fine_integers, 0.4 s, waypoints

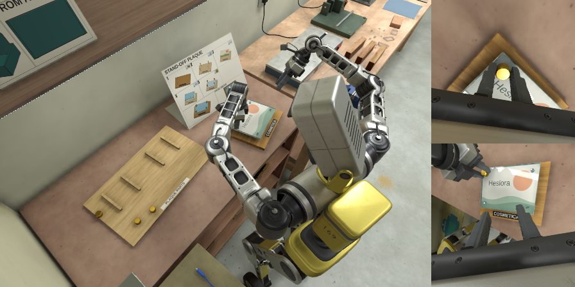R 501 -229 209, 10 58 -81, 68 -64 -37, 43. L 526 -25 58, 0 0 -100, 86 -50 0, 24. Base. Camera -90 514 1030, 48 -33 -81, -57 -82 0
50092,-22892,20872,-24095,-8973,-4232,4300,52580,-2465,5835,27207,15658,12,2413,0,0,0

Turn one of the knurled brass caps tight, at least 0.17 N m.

50109,-22882,20851,-24117,-8964,-4216,4300,52573,-2453,5810,31176,3751,-16,2115,2,-6,-1
